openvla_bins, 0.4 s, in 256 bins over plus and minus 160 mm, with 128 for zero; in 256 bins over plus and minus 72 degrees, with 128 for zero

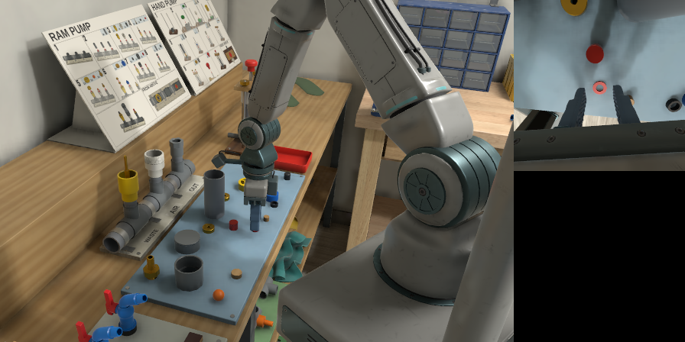R -3 112 1077, -3 88 48, 9 -47 88, 35. Base. Camera 1433, 4 -88 -48

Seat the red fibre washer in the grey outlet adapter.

127 137 133 128 128 128 82 128 128 128
